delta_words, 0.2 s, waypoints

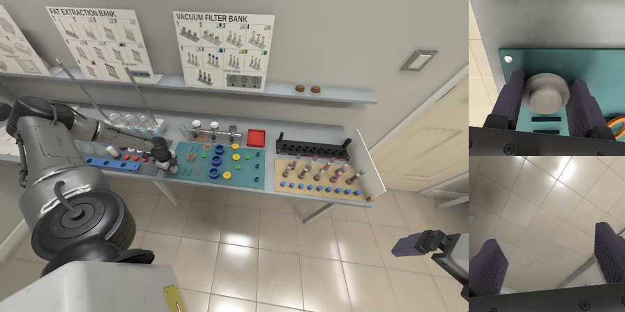R 329 317 -13, 0 100 0, 57 0 -82, 94. L -331 707 428, -1 100 1, 31 0 95, 47. Head 55 54. Camera 1517, 0 81 58, 100 0 0

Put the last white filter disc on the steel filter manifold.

R right 0 L right 4 up 25 away 3 ccw 1 close 3
